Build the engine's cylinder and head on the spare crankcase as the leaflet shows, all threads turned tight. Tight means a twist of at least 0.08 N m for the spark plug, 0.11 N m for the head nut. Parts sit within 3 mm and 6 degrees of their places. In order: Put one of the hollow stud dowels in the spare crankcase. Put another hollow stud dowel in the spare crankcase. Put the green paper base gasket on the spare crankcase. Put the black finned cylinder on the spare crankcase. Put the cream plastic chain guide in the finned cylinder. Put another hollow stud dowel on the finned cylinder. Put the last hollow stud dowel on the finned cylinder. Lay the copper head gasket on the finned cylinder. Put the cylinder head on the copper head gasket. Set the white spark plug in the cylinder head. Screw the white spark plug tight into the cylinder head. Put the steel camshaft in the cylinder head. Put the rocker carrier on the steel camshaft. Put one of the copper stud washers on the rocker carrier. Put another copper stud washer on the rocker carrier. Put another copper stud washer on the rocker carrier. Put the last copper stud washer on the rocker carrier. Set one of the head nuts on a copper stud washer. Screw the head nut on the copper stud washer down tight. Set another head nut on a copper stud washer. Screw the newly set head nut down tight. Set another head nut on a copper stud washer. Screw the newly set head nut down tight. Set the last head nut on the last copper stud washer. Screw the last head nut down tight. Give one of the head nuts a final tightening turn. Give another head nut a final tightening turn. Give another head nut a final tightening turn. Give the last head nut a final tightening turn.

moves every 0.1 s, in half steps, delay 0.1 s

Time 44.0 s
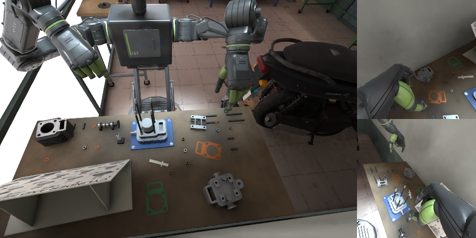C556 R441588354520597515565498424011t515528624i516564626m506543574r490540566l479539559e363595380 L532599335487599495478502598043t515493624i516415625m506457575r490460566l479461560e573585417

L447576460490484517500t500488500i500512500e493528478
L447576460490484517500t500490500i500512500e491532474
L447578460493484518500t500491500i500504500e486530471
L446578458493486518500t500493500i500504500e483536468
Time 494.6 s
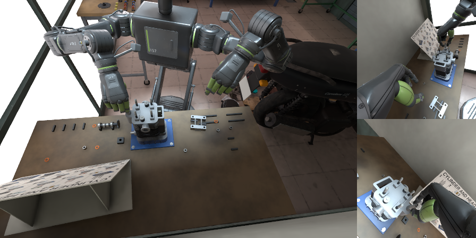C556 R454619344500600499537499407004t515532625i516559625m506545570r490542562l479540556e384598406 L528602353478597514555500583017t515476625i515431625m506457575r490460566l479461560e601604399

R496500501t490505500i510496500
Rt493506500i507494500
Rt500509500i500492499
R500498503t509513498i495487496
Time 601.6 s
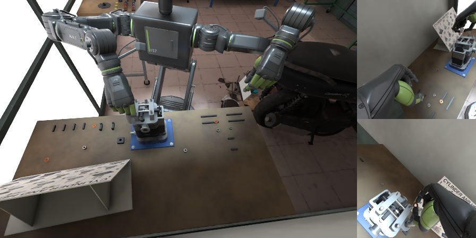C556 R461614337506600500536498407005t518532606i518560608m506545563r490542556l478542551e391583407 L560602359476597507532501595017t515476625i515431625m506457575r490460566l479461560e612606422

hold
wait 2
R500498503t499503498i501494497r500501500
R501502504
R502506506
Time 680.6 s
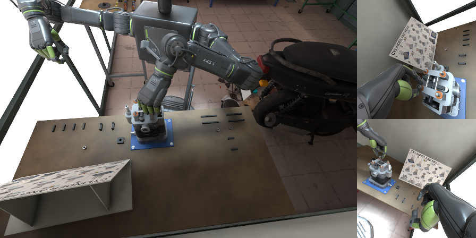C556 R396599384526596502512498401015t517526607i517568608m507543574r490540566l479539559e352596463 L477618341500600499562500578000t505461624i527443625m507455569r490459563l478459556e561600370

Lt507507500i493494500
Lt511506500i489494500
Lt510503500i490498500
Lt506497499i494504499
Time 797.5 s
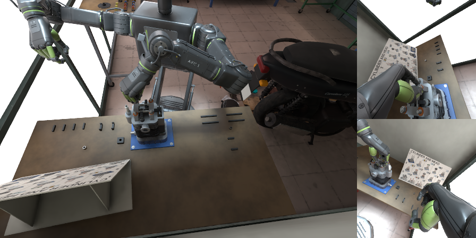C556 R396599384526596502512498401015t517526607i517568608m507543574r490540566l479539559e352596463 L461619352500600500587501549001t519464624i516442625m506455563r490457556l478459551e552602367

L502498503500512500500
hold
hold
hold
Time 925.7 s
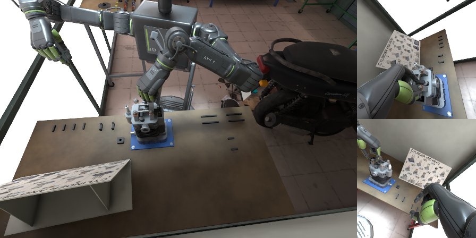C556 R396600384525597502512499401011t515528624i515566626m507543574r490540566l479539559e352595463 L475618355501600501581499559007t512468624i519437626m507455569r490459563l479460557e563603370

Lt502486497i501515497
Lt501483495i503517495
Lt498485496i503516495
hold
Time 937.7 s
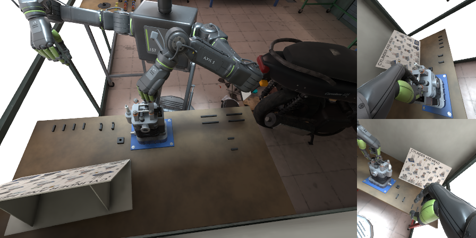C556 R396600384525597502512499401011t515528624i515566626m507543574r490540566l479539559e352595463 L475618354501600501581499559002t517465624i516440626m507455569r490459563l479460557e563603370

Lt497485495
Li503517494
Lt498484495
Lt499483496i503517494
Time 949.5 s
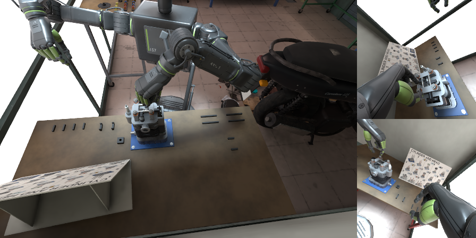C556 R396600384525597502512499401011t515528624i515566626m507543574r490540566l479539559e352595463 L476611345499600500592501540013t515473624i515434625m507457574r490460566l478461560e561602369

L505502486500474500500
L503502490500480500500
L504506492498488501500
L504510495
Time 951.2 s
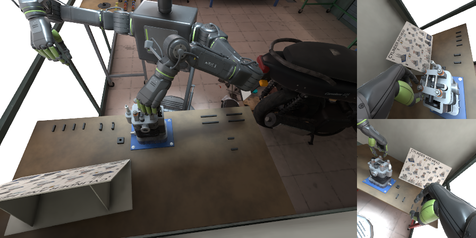C556 R396600384525597502512499401011t515528624i515566626m507543574r490540566l479539559e352595463 L477618341500600500568500573013t515473624i515434625m507457574r490460566l478461560e562601370

hold
L502498503500500500500
hold
Lt500495500i500504500
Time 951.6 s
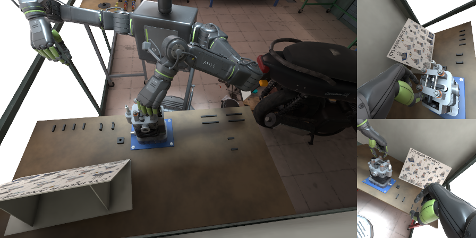C556 R396600384525597502512499401011t515528624i515566626m507543574r490540566l479539559e352595463 L476619341500600500566500575013t515473624i515434625m507457574r490460566l478461560e562601370

hold
Lt500495500i500505500
Lt500496500i500505500
Lt500496500i501505500
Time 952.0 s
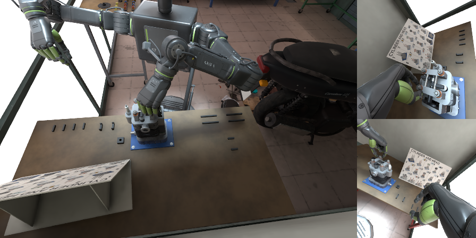C556 R396600384525597502512499401011t515528624i515566626m507543574r490540566l479539559e352595463 L476619341500600500566500575005t515468624i515438625m506457574r490460566l478461560e562601370

Lt500496500i500501500
Lt500499499i500502499
Lt502485495i503517494m500500498r500499498l501500499
Lt504471486i506531485m500500497r500500497l501500497
Lt505462479i508539477m500500497r500500497
Lm500500497r500500497
Lt505463480m500500497r500500497l500500498
Lm500500497r500500497l501500498
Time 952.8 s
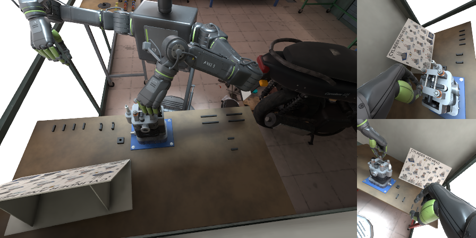C556 R396600384525597502512499401011t515528624i515566626m507543574r490540566l479539559e352595463 L477619341500600500566500575000t515464623i516442625m507456570r490460563l479461557e562601370

Lm500500497r500500497l501499498
Lm500500497r500500497l500499498
hold
Lm500500497r500499498l500500498
hold
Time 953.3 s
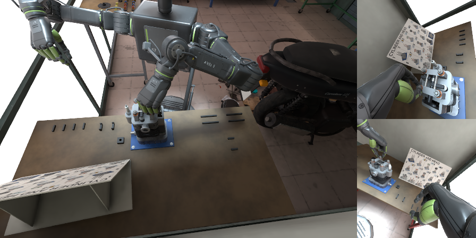C556 R396600384525597502512499401011t515528624i515566626m507543574r490540566l479539559e352595464 L477619341500600500566500575000t515464624i516442625m507456566r490460559l479460554e562601370

Lm500500497r500499498l500499498
hold
hold
L501498502500506500500m500499499r499498499l500499499
L501498502500514500500
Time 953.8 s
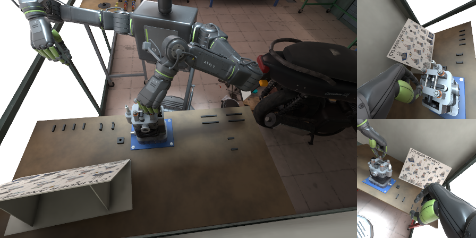C556 R396600384525597502512499401011t515528624i515566626m507543574r490540566l479539559e352595464 L476619341500600500566500575000t515464624i516442625m507456563r491459557l478459551e562601370

L503498500500524500500
L503498500500530500500
L501498502500532500500
L501498502500532500500
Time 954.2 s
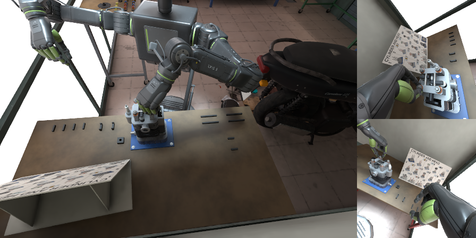C556 R396599384525597502512499401011t515528624i515566626m507543574r490540566l479539559e352595464 L477619340500600500579500561000t517464624i516442625m507455562r490457556l478458551e563603370

L501498502502526499500
L500498503500518500500
L501498504500510500500
hold
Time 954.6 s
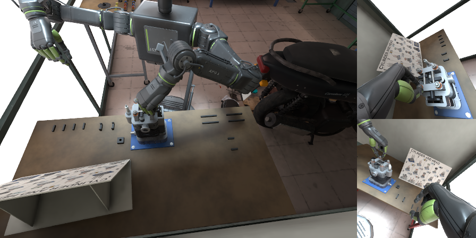C556 R396600384525597502512499401011t515528624i515566626m507543574r490540566l479539559e352595463 L477619340500600500588500548000t519464624i516442625m507455562r490457556l478458551e562604370

Lt500464480
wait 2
L501498502500506500500
L501498502500514500500
L501498502500524500500
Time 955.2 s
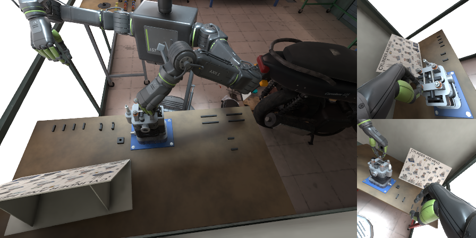C556 R396599384525597502512499401011t515528624i515566626m507543574r490540566l479539559e352595464 L477619340500600500589500545000t519464624i516442625m507455562r490457556l478458551e562605370

L501498502500530500500t499464480i508538476
L501498502500526500500
L502498503500518500500
L502498503500510500500
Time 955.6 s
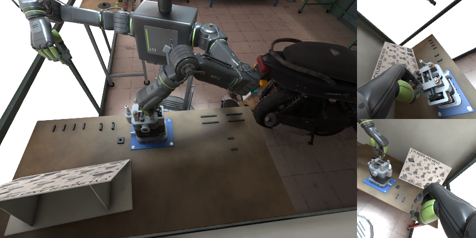C556 R396599384525597502512499401011t515528624i515566626m507543574r490540566l479539559e352595464 L477619340500600499596500528000t519464624i516442625m507455562r490457556l478458551e561606369

hold
Lt497464480
hold
hold
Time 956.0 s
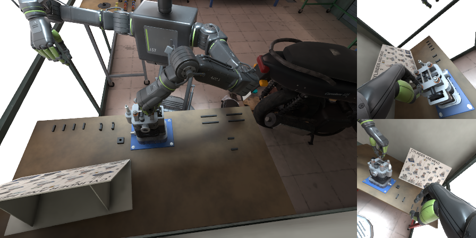C556 R396600384525597502512499401011t515528624i515566626m507543574r490540566l479539559e352595464 L477619340500600499597500524000t519464623i516442625m507455562r490457556l478458551e561606369

L501498502502504499500
L501498502502510499500
L501498502500514500500
L501498502500516500500
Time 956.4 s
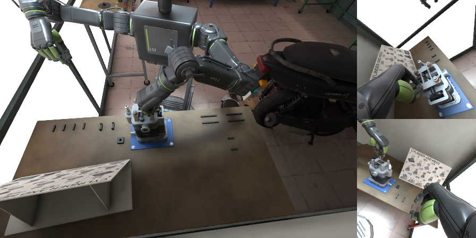C556 R396599384525597502512499401011t515528624i515566626m507543574r490540566l479539559e352595464 L477619340500600500598499521000t519464624i516442625m507455562r490457556l478458551e560606369

L503498500500516500500
L504498502500512500500t496464481i508539476
L502498503500506500500
hold
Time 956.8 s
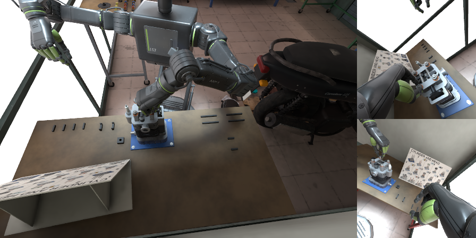C556 R396600384525597502512499401011t515528624i515566626m507543574r490540566l479539559e352595464 L477619340500600500599500511000t519464624i516442625m507455562r490457556l478458551e559607368

hold
L503498500500508500500
L503498500500514500500
L503498500500516500500
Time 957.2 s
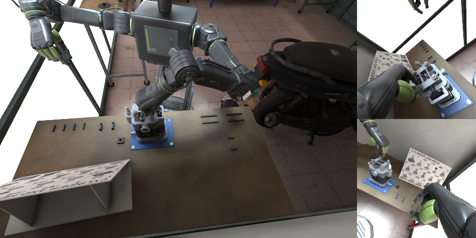C556 R396600384525597502512499401011t515528624i515566626m507543574r490540566l479539559e352595464 L477619340500600500600500509000t519464624i516442625m507455562r490457556l478458551e558607368

L503498500500516500500t495464480i508539475
hold
hold
hold
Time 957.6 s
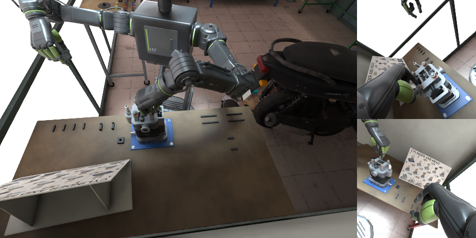C556 R396600384525597502512499401011t515528624i515566626m507543574r490540566l479539559e352595464 L477619340500600500600500499000t519464624i516442625m507455562r490457556l478458551e557607368

Lt495481492i504522490
Lt501500500i500501500
L504498502t500502500i499498500
Lt499504500i498496500
Lt497507500i499495499m500500502r500501502l500501501
Lt496506500i500495499m500501507r500503503l501502505
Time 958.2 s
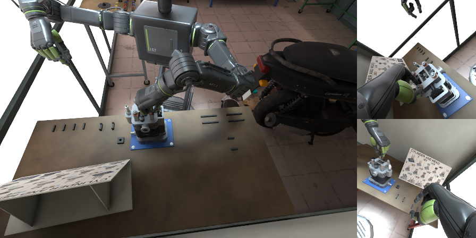C556 R396600384525597502512499401011t515528624i515566626m507543574r490540566l479539559e352595463 L477619340500600500600500499005t520466624i515438626m507455562r490457556l478458551e557607368

Li500497500m500501505r500502506l500502503
Lm500502505r500501504l501502506
L501498502t499500501i500501501m499500505r500500503
Li500501500m499500505r500500502l501501504
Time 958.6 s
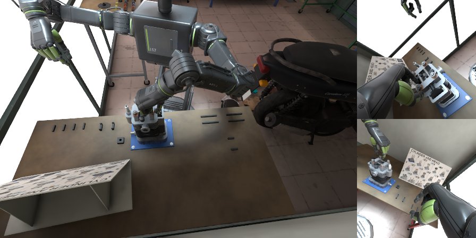C556 R396600384525597502512499401011t515528624i515566626m507543574r490540566l479539559e352595464 L477619340500600500600500499012t516472624i515434625m507457568r490460561l478460555e557607368

Lm500499504r500500502
Lt499500500r500500502
Lr500500502
Lr500500502
hold
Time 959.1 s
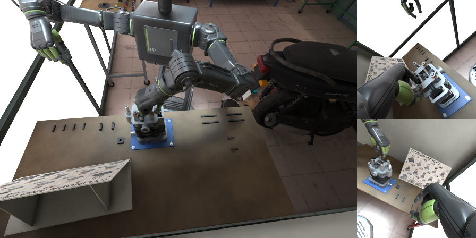C556 R396600384525597502512499401011t515528624i515566626m507543574r490540566l479539559e352595464 L477619340500600500600500499012t515472625i515434625m507456574r490460565l479461559e557607368

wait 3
L501482504e497484500
L496466508500498500500e492476499
L488462514500488500500e492474499
L480468520498478501500
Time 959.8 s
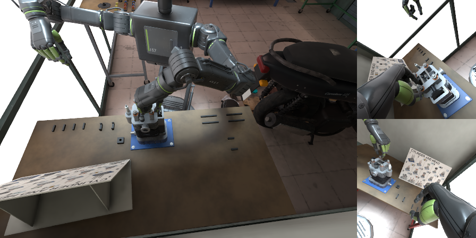C556 R396600384525597502512499401011t515528624i515566626m507543574r490540566l479539559e352595463 L476615341500600500600500499012t515472625i515434625m507456574r490460566l479461559e556605368

L475474524498472501500
L474478525500470500500
L472478526500468503500
L472482526500468503500
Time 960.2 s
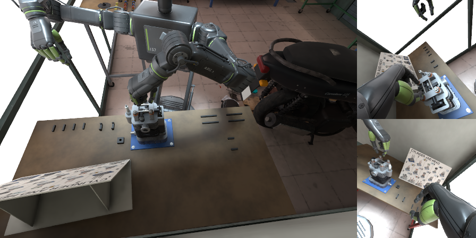C556 R396600384525597502512499401011t515528624i515566626m507543574r490540566l479539559e352595464 L471610345500600500598500519012t515472625i515434625m507456574r490460566l479461559e555600368

L472486526498468501500
L472492526500468500500
L475504524501470502500
L482516519500472503500
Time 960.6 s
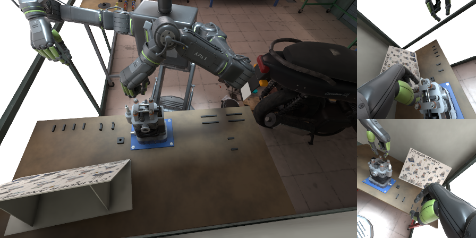C556 R396600384525597502512499401011t515528624i515566626m507543574r490540566l479539559e352595464 L464607351500600500591500542012t515472625i515434625m507456574r490460566l479461559e552596368

L490522510498476501500
L498522504500482500500
L502520503500490500500e504498502
L504518502500496500500e507500502
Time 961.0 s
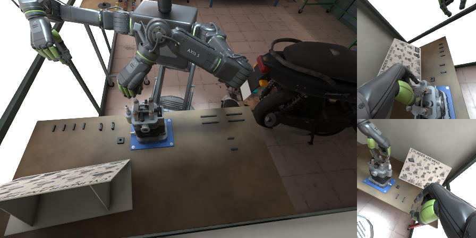C556 R396600384525597502512499401011t515528624i515566626m507543574r490540566l479539559e352595464 L461611353499600499582501557012t515472625i515434625m507456574r490460566l479461559e550596367

Le503504500
L503502500
hold
hold
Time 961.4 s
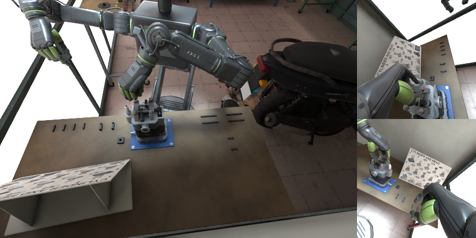C556 R396599384525597502512499401011t515528624i515566626m507543574r490540566l479539559e352595463 L461614353499600499581501559012t515472625i515434625m507456574r490460566l479461559e551596368

hold
L501504502500494500500
L503510500500490500500
L503514500500488500500
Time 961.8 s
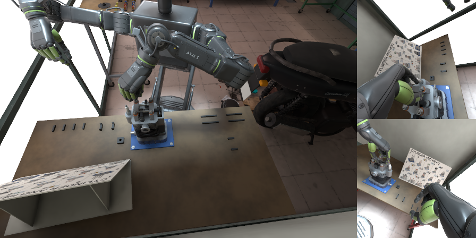C556 R396599384525597502512499401011t515528624i515566626m507543574r490540566l479539559e352595463 L461615353499600500579501561012t515472625i515434625m507456574r490460566l479461559e551596368

L503516500500488500500
L501512502500490500500
L501508502500492500500
hold
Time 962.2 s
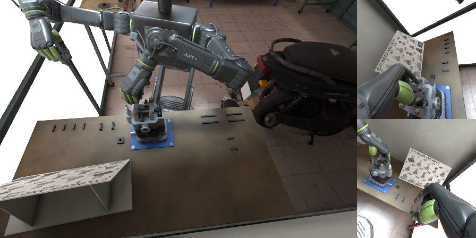C556 R396600384525597502512499401011t515528624i515566626m507543574r490540566l479539559e352595463 L461618353500600500574500567012t515472625i515434625m507456574r490460566l479461559e551597367

hold
hold
Lt500494500i500504500
hold
Lt500494500i500505500
